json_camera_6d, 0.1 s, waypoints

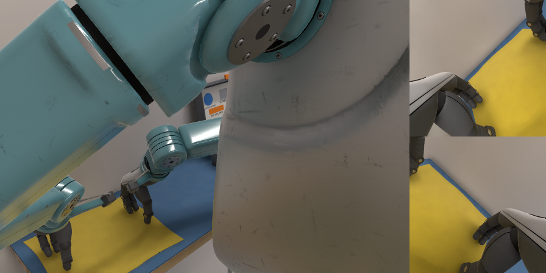R -154 179 797, 3 92 38, -70 -25 67, 46, tips 15 16 124, 21 77 126, 4 78 125. L -286 235 671, 3 92 38, 70 25 -67, 46, tips 15 -16 124, 21 -77 125, 4 -78 125. Base. Camera 488, -3 -92 -38
{"right": {"position": [-0.154, 0.179, 0.797], "rotation": [-0.714, 0.286, -0.638, -0.699, -0.254, 0.668], "gripper": 0.046, "thumb": [0.015, 0.016, 0.124], "index": [0.021, 0.077, 0.126], "middle": [0.004, 0.078, 0.125]}, "left": {"position": [-0.286, 0.235, 0.671], "rotation": [0.715, -0.287, 0.638, 0.699, 0.253, -0.669], "gripper": 0.046, "thumb": [0.015, -0.016, 0.124], "index": [0.021, -0.077, 0.125], "middle": [0.004, -0.078, 0.125]}, "base": [0.000, 0.000, 0.000]}

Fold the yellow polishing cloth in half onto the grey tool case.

{"right": {"position": [-0.154, 0.190, 0.804], "rotation": [-0.715, 0.285, -0.638, -0.699, -0.254, 0.669], "gripper": 0.046, "thumb": [0.015, 0.016, 0.124], "index": [0.021, 0.077, 0.126], "middle": [0.004, 0.077, 0.125]}, "left": {"position": [-0.287, 0.247, 0.677], "rotation": [0.713, -0.288, 0.640, 0.701, 0.255, -0.666], "gripper": 0.046, "thumb": [0.015, -0.016, 0.124], "index": [0.021, -0.078, 0.125], "middle": [0.004, -0.077, 0.125]}, "base": [0.000, -0.001, 0.000]}
